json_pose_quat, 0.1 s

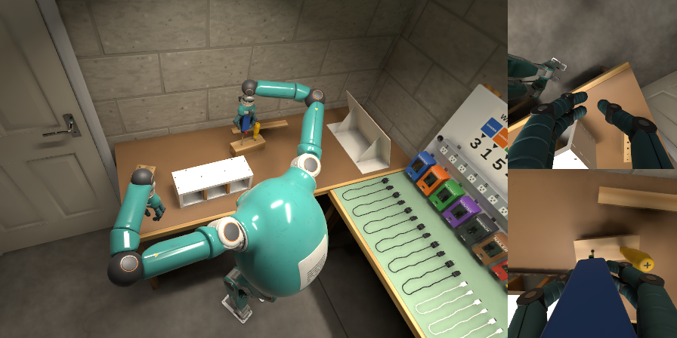R 474 -281 211, 2 -1 -100, -30 -95 0, 35, tips 0 -26 145, 12 25 147, -12 27 146. L 358 337 177, 1 0 -100, 84 54 1, 14, tips 0 16 146, 12 -15 147, -12 -15 147. Base. Camera -257 578 1234, 38 -52 -77, -71 -69 12
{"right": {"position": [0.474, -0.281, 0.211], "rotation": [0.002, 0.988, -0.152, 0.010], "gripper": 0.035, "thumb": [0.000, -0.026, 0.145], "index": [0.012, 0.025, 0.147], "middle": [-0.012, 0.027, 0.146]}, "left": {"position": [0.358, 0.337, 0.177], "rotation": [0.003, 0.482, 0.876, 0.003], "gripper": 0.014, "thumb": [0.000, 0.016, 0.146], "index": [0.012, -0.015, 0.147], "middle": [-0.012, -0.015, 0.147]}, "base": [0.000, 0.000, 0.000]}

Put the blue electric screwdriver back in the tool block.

{"right": {"position": [0.475, -0.283, 0.205], "rotation": [0.003, 0.988, -0.152, 0.010], "gripper": 0.021, "thumb": [0.000, 0.009, 0.128], "index": [0.012, -0.003, 0.135], "middle": [-0.012, -0.003, 0.134]}, "left": {"middle": [-0.012, -0.015, 0.146]}}
